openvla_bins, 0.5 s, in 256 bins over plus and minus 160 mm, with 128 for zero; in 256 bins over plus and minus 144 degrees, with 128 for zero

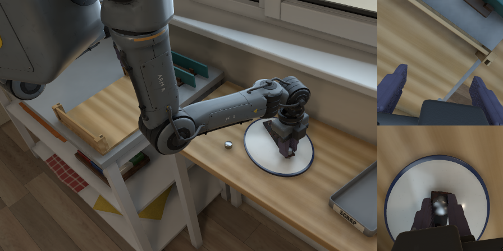R 292 68 1065, 14 72 68, -84 45 -31, 24. L -176 -212 1238, 14 72 68, 92 16 -36, 94. Base. Camera 1643, -14 -72 -68

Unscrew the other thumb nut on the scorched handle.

128 127 128 122 96 98 1 128 128 128 128 128 128 255 128 128 128
